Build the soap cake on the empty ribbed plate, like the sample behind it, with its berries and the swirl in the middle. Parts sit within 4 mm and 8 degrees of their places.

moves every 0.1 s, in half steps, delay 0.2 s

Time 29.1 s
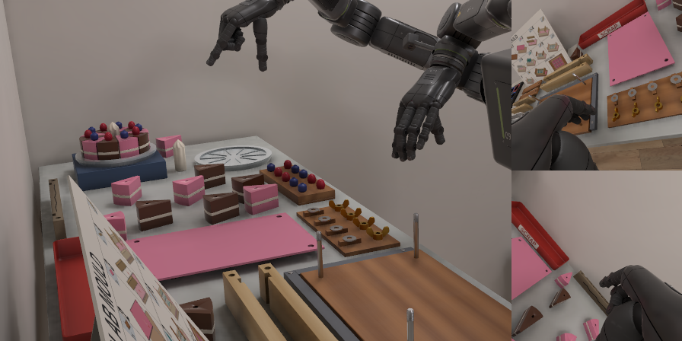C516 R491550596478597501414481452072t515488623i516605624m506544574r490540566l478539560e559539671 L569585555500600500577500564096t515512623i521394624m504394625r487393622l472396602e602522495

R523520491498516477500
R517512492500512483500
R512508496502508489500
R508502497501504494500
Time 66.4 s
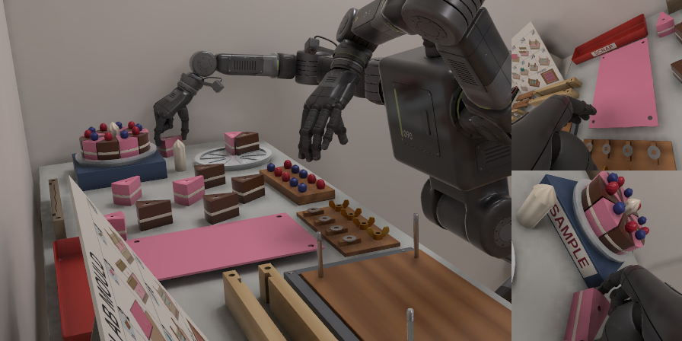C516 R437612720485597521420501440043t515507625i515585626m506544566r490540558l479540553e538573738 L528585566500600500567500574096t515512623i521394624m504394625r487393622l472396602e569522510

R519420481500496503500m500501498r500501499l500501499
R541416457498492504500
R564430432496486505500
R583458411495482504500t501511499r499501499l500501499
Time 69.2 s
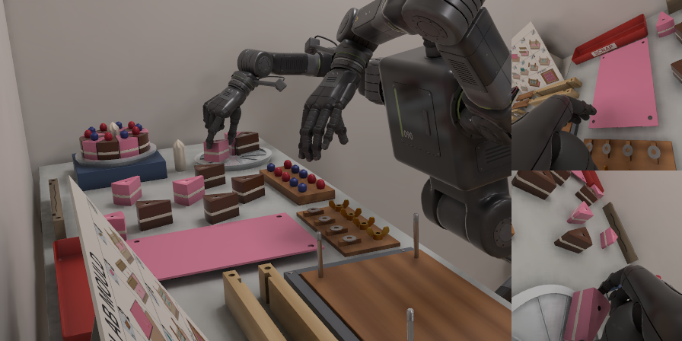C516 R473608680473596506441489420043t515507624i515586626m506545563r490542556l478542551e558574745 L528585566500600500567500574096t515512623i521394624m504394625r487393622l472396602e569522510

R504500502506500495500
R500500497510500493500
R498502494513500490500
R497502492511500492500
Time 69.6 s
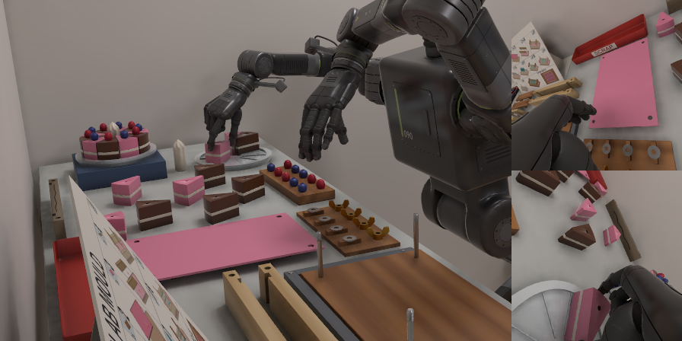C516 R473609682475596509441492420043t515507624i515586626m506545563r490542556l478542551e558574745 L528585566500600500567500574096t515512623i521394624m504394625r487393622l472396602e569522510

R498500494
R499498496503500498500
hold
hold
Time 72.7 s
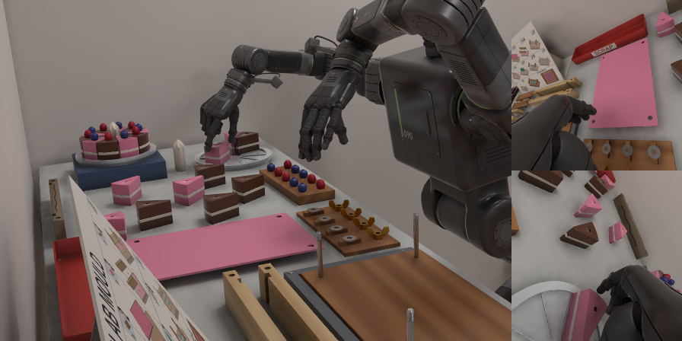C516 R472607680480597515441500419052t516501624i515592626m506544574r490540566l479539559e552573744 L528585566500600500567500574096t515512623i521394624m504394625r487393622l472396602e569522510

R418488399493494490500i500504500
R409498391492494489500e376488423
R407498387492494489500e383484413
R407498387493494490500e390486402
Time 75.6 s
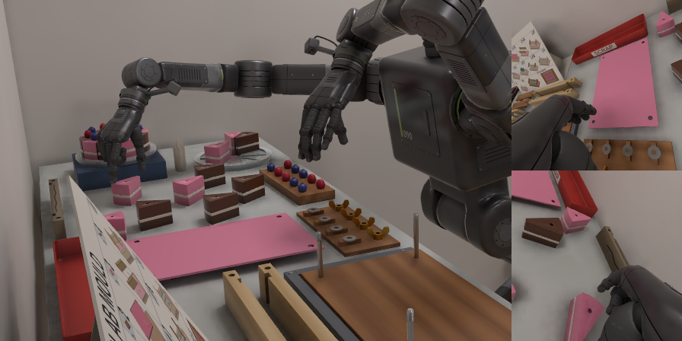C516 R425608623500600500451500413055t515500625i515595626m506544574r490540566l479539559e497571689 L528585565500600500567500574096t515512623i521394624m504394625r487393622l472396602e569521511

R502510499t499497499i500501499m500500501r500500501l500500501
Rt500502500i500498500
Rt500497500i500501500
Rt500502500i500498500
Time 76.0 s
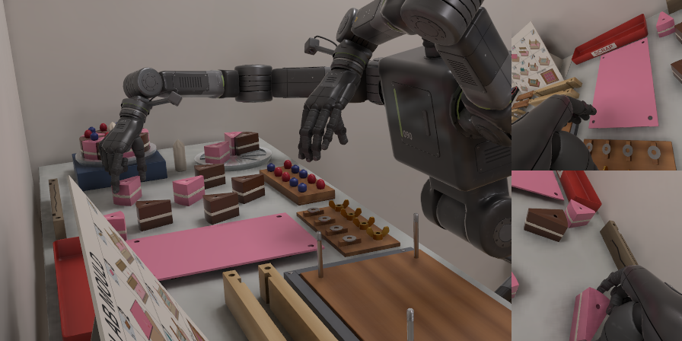C516 R425612623500600500450500413051t515502625i515593626m506544574r490540566l479539560e497574690 L528585565500600500567500574096t515512623i521394624m504394625r487393622l472396602e569521511

Rt500504500i500497500
Rt500504500
Rt500504500i500496500
Rt500504500
Ri500497500
Rt500499500i500501500
Rt500503500i500496500m500500499r500500499l501500499
Rt500508500i500491500m500500497r500500497l501500497
Rt500512500i500488500
Rm500500497r500500497
Rt501512500i501489500m500500497r500500497l501500497
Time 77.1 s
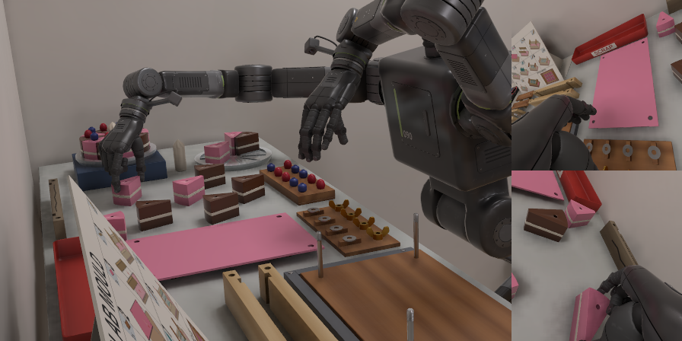C516 R425612623500600500451500413043t515507625i515587626m506544573r490541564l479539558e497574690 L528585565500600500567500574096t515512623i521394624m504394625r487393622l472396602e569521511

Rm500500497
Rm500500497r500500497
Rm500500497r500501497l500500498
hold
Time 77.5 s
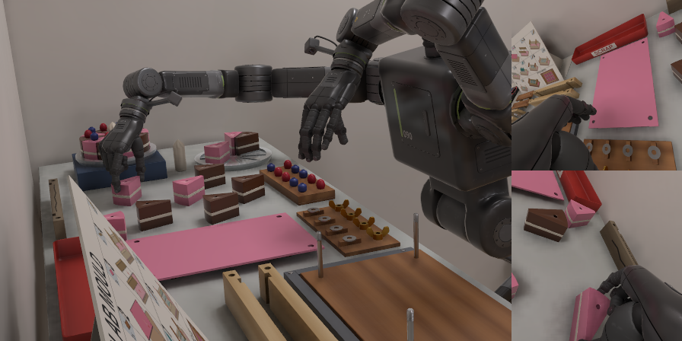C516 R425612623500600500451500413042t515508625i515587626m506544569r490540561l479539555e497574690 L528585565500600500567500574096t515512623i521394624m504394625r487393622l472396602e569521511

R503492500t500511499m500500497r500501497l500500498
R504480499
R507454502501498502500m500500497r500501498l500501498
R514424509500494503500e502464506
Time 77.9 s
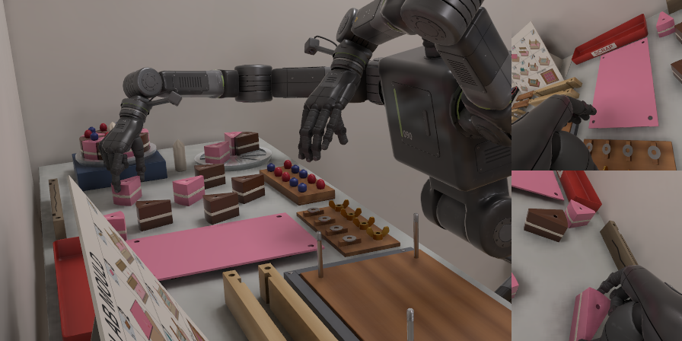C516 R425612623500600500451500413042t515508625i515587626m506544566r490541558l479539553e497574690 L528585565500600500567500574096t515512623i521394624m504394625r487393622l472396602e569521511

R533408528498484501500e512462526
R562412554496470501500m500501499r499501499l500501500e524474557
R587438577496456501500e533494578
R602466594496448501500e547510594
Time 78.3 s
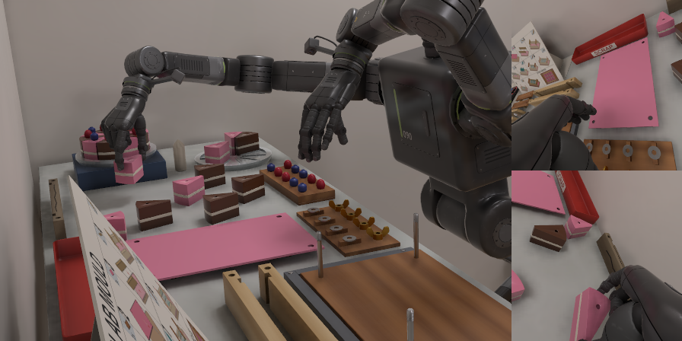C516 R429599626499600499457499410042t515508624i515587626m506544563r490542557l478540551e498569692 L528585565500600500567500574096t515512623i521394624m504394625r487393622l472396602e569521511

R608488599494444499500e550520590
R611496599494442499500e557522587
R613498598493442498500e558518579
R614498600495442496500e561514572
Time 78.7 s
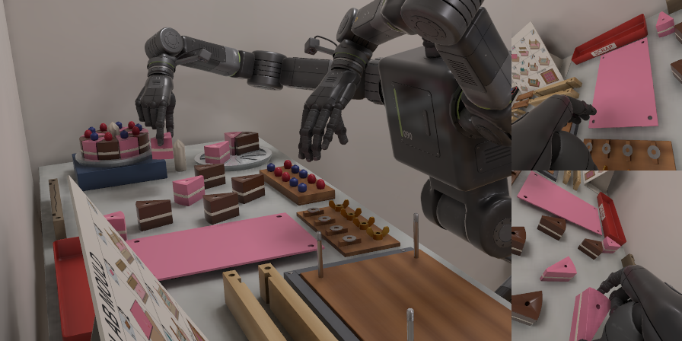C516 R447593644499600496488496401043t515508624i515587626m506545563r489543556l478541551e506569709 L528585566500600500567500574096t515512623i521394624m504394625r487393622l472396602e569521511

R614500600495442496500e560512565
R611500599495442496500e564510560
R607502595495444496500
R601504589496448495500
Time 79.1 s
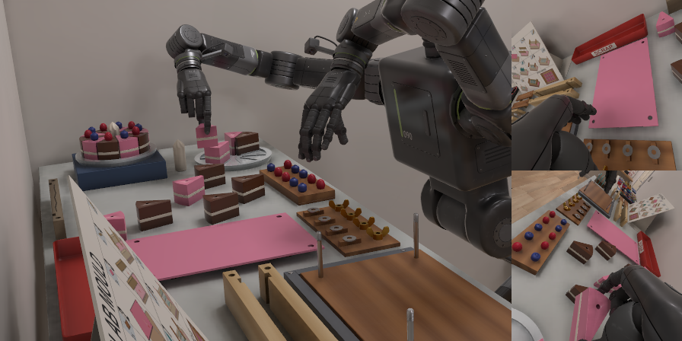C516 R468593663502600492526492404043t515508624i515587626m506545563r489543556l478541551e518572724 L528585566500600500567500574096t515512623i521394624m504394625r487393622l472396602e569522510

R581506569498458497500
R555506547499472496500
R528504521500484497500
R510502507500494497500
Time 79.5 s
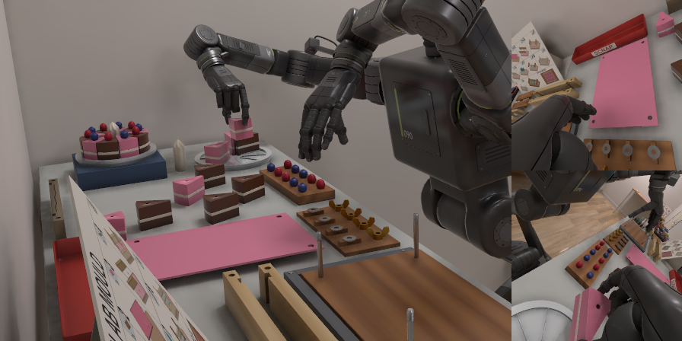C516 R486594679506599491554489417043t515508624i515587626m506545563r489543556l478541551e529573733 L528585566500600500567500574096t515512623i521394624m504394625r487393622l472396602e569521510

hold
R502496499
hold
hold
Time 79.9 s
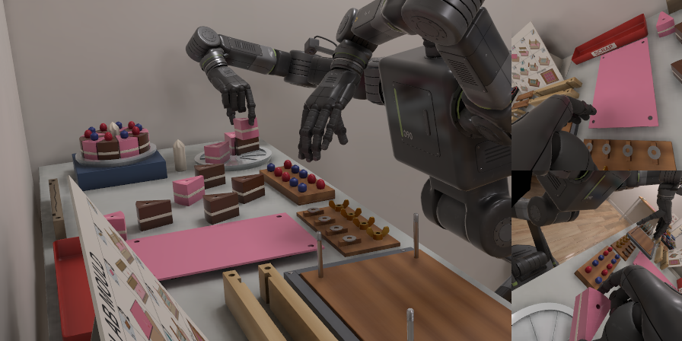C516 R488595681508599491557488419043t515508624i515587626m506545563r489543556l478541551e531574734 L528585565500600500567500574096t515512623i521394624m504394625r487393622l472396602e569522510

R503504500
R501512502
R501524502
R503534500
R504542499t501511500
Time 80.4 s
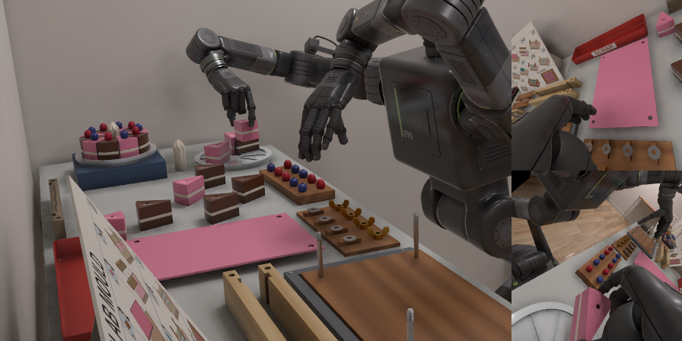C516 R487596681508599491557488419043t515508624i515587626m506545563r489543556l478541551e531574734 L528585565500600500567500574096t515512623i521394624m504394625r487393622l472396602e569521510

R502542499
R502536499
R502528499
R502518499
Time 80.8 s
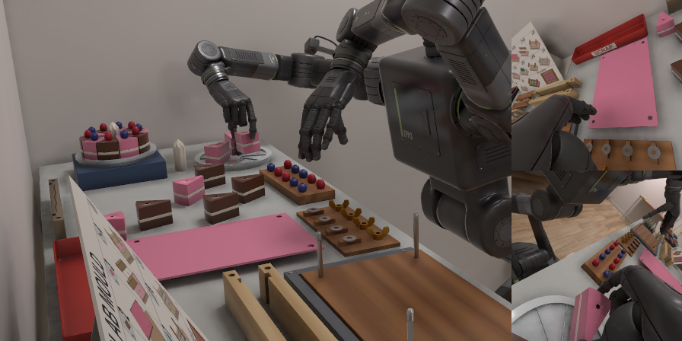C516 R487605681508599491557488419043t515508625i515587626m506545563r489543556l478541551e533575735 L528585566500600500567500574096t515512623i521394624m504394625r487393622l472396602e569521510

R502512499
R500506503500500503500
R498502507502500503500
R498498504506500505500
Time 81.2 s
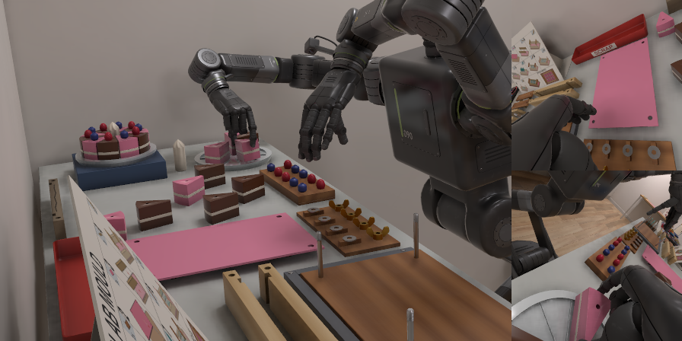C516 R487609681508599491557488419043t515508625i515587626m506545563r489543556l478541551e534576736 L528585566500600500567500574096t515512623i521394624m504394625r487393622l472396602e569521510

R502500499510500507500
R507502492512500509500
R508502491512502509500
hold
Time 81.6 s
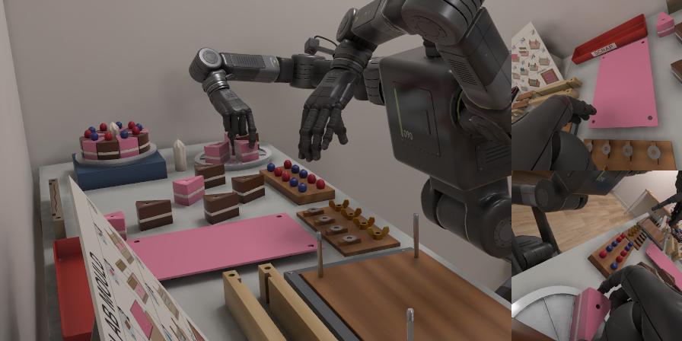C516 R487610682504600496558494418043t515508625i515587626m506545563r489543556l478541551e534576736 L528585566500600500567500574096t515512623i521394624m504394625r487393622l472396602e569521510

hold
hold
hold
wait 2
R503500498
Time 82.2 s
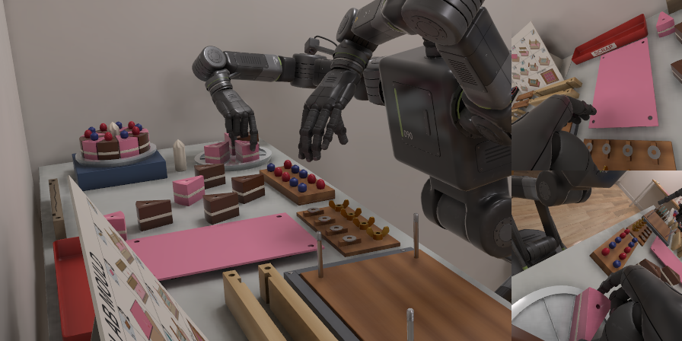C516 R487610681501600499557499418043t515508625i515587626m506545563r489543556l478541551e534575736 L528585566500600500567500574096t515512623i521394624m504394625r487393622l472396602e569521510

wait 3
Rt501506500i500494500
Rt500499500i500499500
Ri500501500
Rt500499500i500502500
Rt500498500i500502500
Rt500497500i500503500
Rt500496500i500503500
Rm500499504r500500503l500499502
Rm500498507r500499504l501498505
Rt500499500i500501500m500499509
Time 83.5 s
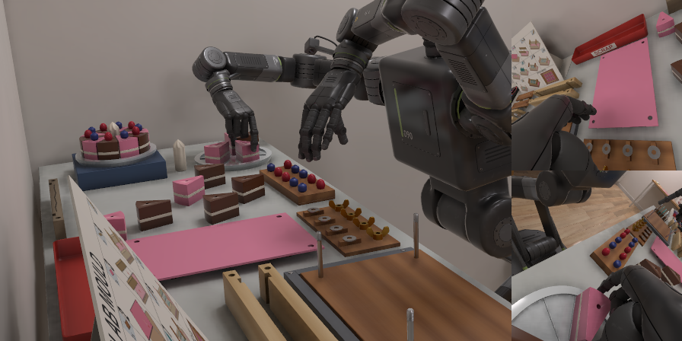C516 R487610681501600499557499418049t515504625i515591626m506545563r489543556l478541551e535575736 L528585566500600500567500574096t515512623i521394624m504394625r487393622l472396602e569521511

Rt500499500r500498506
Rm500501504l500500502
Rm500500502r500499505
Rm500500502r500500502l500500502
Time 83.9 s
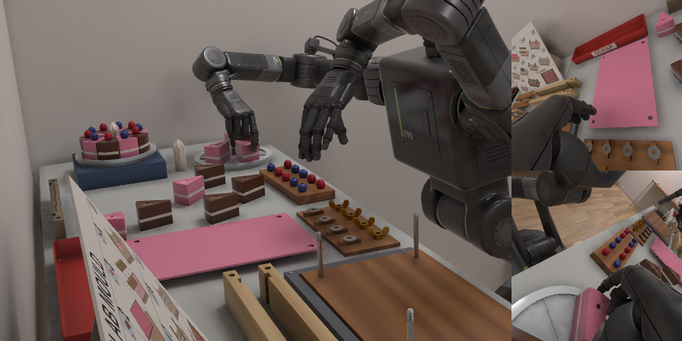C516 R487610681501600499557499418051t515502625i515592626m506543571r490541561l479539556e535575736 L528585566500600500567500574096t515512623i521394624m504394625r487393622l472396602e569521510

R502492499r500500502
R502484499l501500502
R506464495
R515438486501502502500
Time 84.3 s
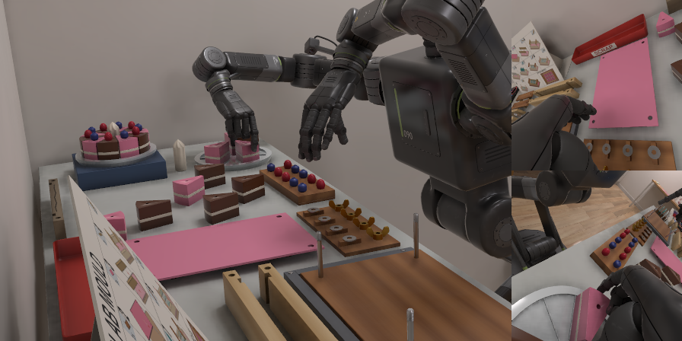C516 R487610681501600499557499418051t515501625i515592626m506543574r490540565l478539558e535575736 L528585566500600500567500574096t515512623i521394624m504394625r487393622l472396602e569521510

R533416468501510502500
R558408447501518502500
R578414427500524500500
R591428418500528500500
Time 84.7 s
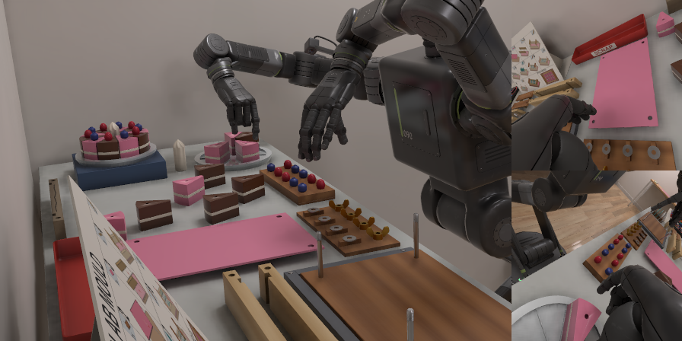C516 R490600679500600500555500417051t515501625i515592626m506543574r490540566l479539559e534574736 L528585566500600500567500574096t515512623i521394624m504394625r487393622l472396602e569521510

R591452415499528498500
R584476422499526498500
R566492438499520498500
R541498462500512500500
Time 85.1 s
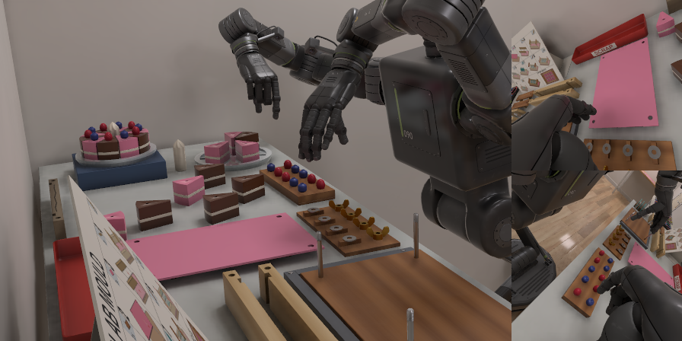C516 R505587665500600500540501408051t515501625i515592626m506543574r490540566l479539559e536572737 L528585565500600500567500574096t515512623i521394624m504394625r487393622l472396602e569521510

R520498480498506501500
hold
R502498496499502498500
hold
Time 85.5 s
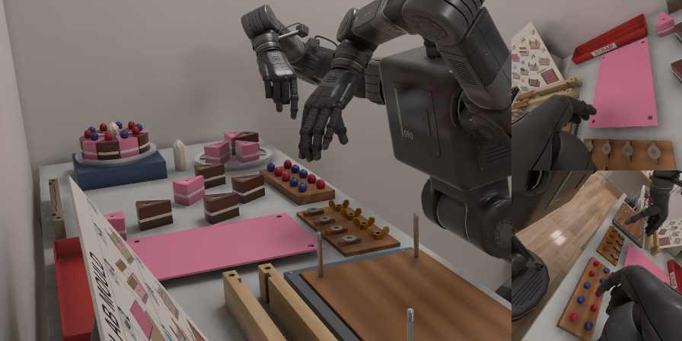C516 R515586656500600500531501405051t515501625i515592626m506543574r490540566l479539559e537571738 L528585566500600500567500574096t515512623i521394624m504394625r487393622l472396602e569521511

hold
hold
hold
B500500497
